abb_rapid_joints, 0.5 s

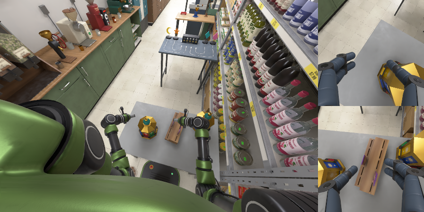R joints -13 -7 112 42 -80 80, 498 -48 241, 48 13 -87, 24 -97 -2, 59, tips 0 -39 146, 12 38 147, -12 37 147. L joints 41 -18 116 48 -82 65, 419 384 211, 47 22 -85, 46 -89 2, 69, tips 0 44 145, 12 -43 147, -12 -43 146. Torso joints 813. Base. Camera 99 19 1006, 52 15 -84, 27 -96 0
T_ROB_R: MoveAbsJ [-12.7,-6.5,112.0,42.3,-79.6,80.2], vmax, fine, tool0;
T_ROB_R: g_MoveTo 59.4;
T_ROB_R: Set_thumb [0.0,-38.9,145.7];
T_ROB_R: Set_index [11.5,37.7,146.9];
T_ROB_R: Set_middle [-11.5,37.4,146.7];
T_ROB_L: MoveAbsJ [41.4,-17.8,116.2,47.9,-82.4,64.7], vmax, fine, tool0;
T_ROB_L: g_MoveTo 69.5;
T_ROB_L: Set_thumb [0.0,44.0,145.1];
T_ROB_L: Set_index [11.5,-42.6,146.7];
T_ROB_L: Set_middle [-11.5,-42.7,146.5];
Set_torso [813.5];
Set_base [0.0,0.0,0.0];

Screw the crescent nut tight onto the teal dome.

T_ROB_R: MoveAbsJ [-4.9,-8.6,107.4,47.4,-78.1,64.9], vmax, fine, tool0;
T_ROB_R: g_MoveTo 59.5;
T_ROB_R: Set_thumb [0.0,-39.1,144.9];
T_ROB_R: Set_index [11.5,37.6,147.0];
T_ROB_R: Set_middle [-11.5,37.7,146.8];
T_ROB_L: MoveAbsJ [41.3,-17.7,116.2,47.8,-82.4,64.7], vmax, fine, tool0;
T_ROB_L: g_MoveTo 70.4;
T_ROB_L: Set_index [11.5,-43.5,146.7];
T_ROB_L: Set_middle [-11.5,-42.9,146.4];
Set_base [-0.1,0.0,0.0];
